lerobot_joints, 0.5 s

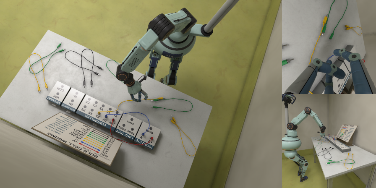R joints 41 39 101 54 60 -90, 435 -195 95, 30 57 -76, 92 5 39, 33, tips 0 28 102, 19 11 147, -20 11 147. Torso joints 269. Base. Camera 881 -323 1531, -31 8 -95, -9 99 11
{"j1.pos": 41.2, "j2.pos": 38.6, "j3.pos": 101.4, "j4.pos": 53.7, "j5.pos": 60.1, "j6.pos": -90.4, "grip.pos": 23, "thumb_x.pos": 0.0, "thumb_y.pos": 28.4, "thumb_z.pos": 102.4, "index_x.pos": 19.3, "index_y.pos": 11.3, "index_z.pos": 146.8, "middle_x.pos": -19.8, "middle_y.pos": 11.4, "middle_z.pos": 146.8, "t1.pos": 269.2, "forward.pos": 0.0, "left.pos": 0.0, "turn_left.pos": 0.0}

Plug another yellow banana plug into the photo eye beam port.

{"j1.pos": 37.5, "j2.pos": 38.1, "j3.pos": 102.4, "j4.pos": 50.1, "j5.pos": 60.4, "j6.pos": -108.1, "grip.pos": 23, "thumb_x.pos": 0.0, "thumb_y.pos": 28.5, "thumb_z.pos": 101.8, "index_x.pos": 19.3, "index_y.pos": 11.2, "index_z.pos": 146.8, "middle_x.pos": -19.8, "middle_y.pos": 12.0, "middle_z.pos": 147.0, "t1.pos": 269.2, "forward.pos": 0.0, "left.pos": -0.1, "turn_left.pos": 0.0}
